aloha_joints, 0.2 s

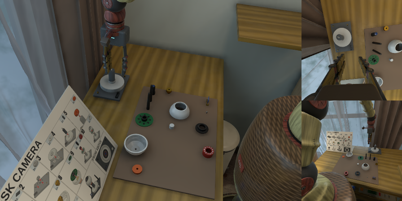R joints 26 35 24 68 0 51 78, 667 -305 180, 1 -1 -100, -97 24 -1, 48. Torso joints 271. Camera 541 537 829, -2 -72 -69, -100 -4 6
[0.447, 0.619, 0.422, 1.188, -0.004, 0.895, 1.365, 0.37, 0.271]

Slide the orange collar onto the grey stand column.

[0.392, 0.524, 0.471, 1.298, 0.007, 0.839, 1.239, 0.37, 0.271]
